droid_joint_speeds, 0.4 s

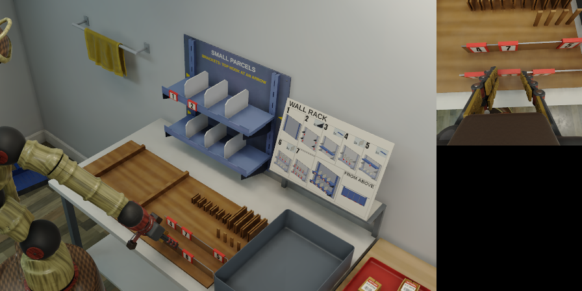R joints 24 -36 55 116 48 32 -87, 441 -62 74, 48 22 -85, 41 -91 0, 49. Torso joints 62. Camera 93 -1260 1425, 33 73 -60, 91 -41 1

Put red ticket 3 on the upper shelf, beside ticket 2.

[-0.11, 0.03, -0.38, 0.01, -0.36, 0.19, 0.53, 0.71, 0.000]
